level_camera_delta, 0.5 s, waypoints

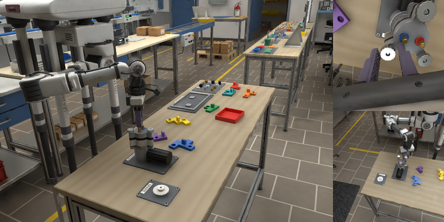R -126 482 1048, -1 100 -1, -1 -1 -100, 31. Base. Camera 628, -1 39 92, 100 4 0

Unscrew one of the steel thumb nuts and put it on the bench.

R500500500499614499500 B500500500
